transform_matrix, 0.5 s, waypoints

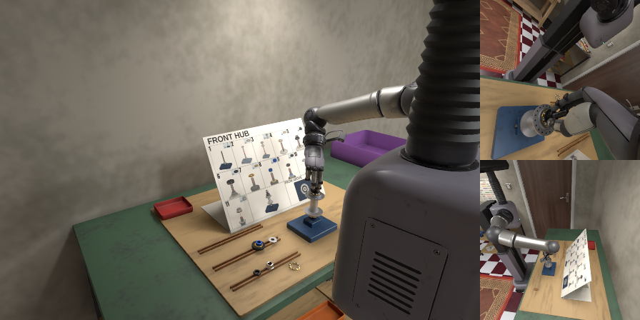R 395 -357 155, 1 0 -100, -56 83 -1, 10, tips 12 27 105, 20 50 106, 4 49 104, -8 36 47. Base. Camera -14 343 549, 67 -65 -37, -70 -72 -1
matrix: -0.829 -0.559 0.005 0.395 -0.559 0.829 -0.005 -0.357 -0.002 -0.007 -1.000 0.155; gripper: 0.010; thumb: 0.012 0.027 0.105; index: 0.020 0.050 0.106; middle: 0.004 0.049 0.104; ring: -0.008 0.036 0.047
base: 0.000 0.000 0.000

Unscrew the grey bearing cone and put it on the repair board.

matrix: -0.045 -0.999 0.000 0.396 -0.999 0.045 0.003 -0.356 -0.003 0.000 -1.000 0.155; gripper: 0.000; thumb: 0.015 0.042 0.100; index: 0.018 0.042 0.103; middle: 0.005 0.045 0.102; ring: -0.008 0.035 0.048
